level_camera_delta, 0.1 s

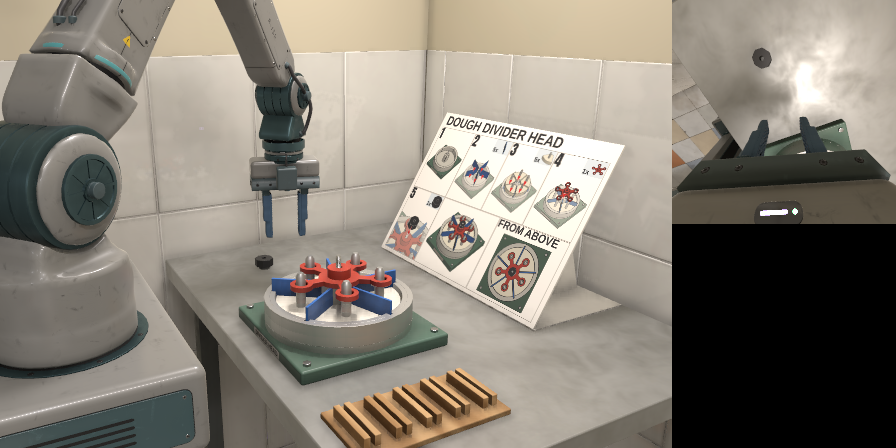R -86 333 1047, 0 100 0, 98 0 19, 44. Base. Camera 1257, 0 30 96, 100 0 0

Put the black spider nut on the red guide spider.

R477523543500488500500 B500500500
